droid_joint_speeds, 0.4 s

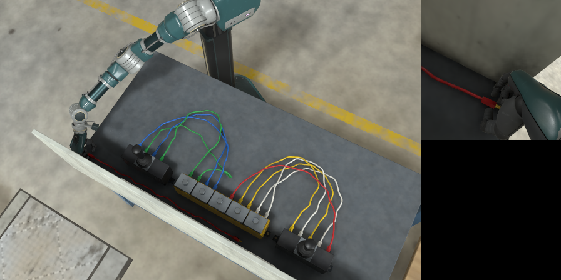R joints -29 48 61 39 81 -46 -29, 122 -796 9, 22 13 -97, 50 -86 0, 13, tips 17 27 106, 18 67 107, 7 44 74, -10 40 66, -21 39 60. Torso joints 780. Base. Camera 1044 -527 1760, -37 12 -92, 50 86 -9

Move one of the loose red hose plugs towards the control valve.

[0.04, -0.01, 0.01, -0.05, 0.03, 0.01, -0.07, 0.86, 0.000, 0.000, 0.000, 0.000, 0.000, 0.000, 0.000, 0.000, 0.000, 0.000, 0.000, 0.000, 0.000, 0.000, 0.000, 0.000, 0.000, 0.000, 0.000]
